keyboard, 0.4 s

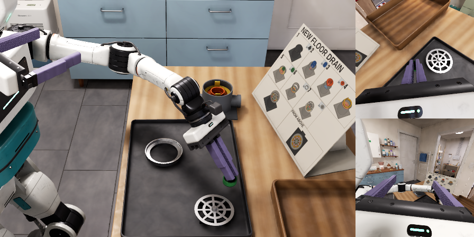R -269 495 860, 62 7 78, 77 7 -63, 128. L 151 873 838, 49 78 -39, -62 0 -79, 8. Camera 939, 0 63 78, 100 -1 0

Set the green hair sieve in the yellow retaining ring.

L> r59 w52 q6 x8
